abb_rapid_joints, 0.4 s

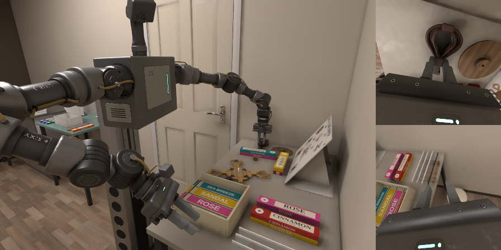R joints -1 91 -41 134 2 -36 -98, 433 -417 1049, 76 14 -64, 18 -98 0, 36. L joints 78 44 -122 44 -54 20 -3, 555 574 887, 0 0 -100, 98 -21 0, 21. Torso joints 875. Base. Camera 584 -793 1423, -36 88 -30, 93 37 -4
T_ROB_R: MoveAbsJ [-0.7,90.7,-41.0,134.4,1.9,-35.8,-97.6], vmax, fine, tool0;
T_ROB_R: g_MoveTo 35.7;
T_ROB_L: MoveAbsJ [78.1,43.6,-121.6,44.0,-54.3,20.5,-2.7], vmax, fine, tool0;
T_ROB_L: g_MoveTo 21.4;
Set_torso [875.0];
Set_base [0.0,0.0,0.0];

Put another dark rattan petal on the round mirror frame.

T_ROB_R: MoveAbsJ [-0.8,90.9,-41.2,134.5,2.4,-35.7,-97.8], vmax, fine, tool0;
T_ROB_L: MoveAbsJ [81.0,46.0,-120.3,49.2,-56.9,17.7,-1.0], vmax, fine, tool0;
T_ROB_L: g_MoveTo 13.3;
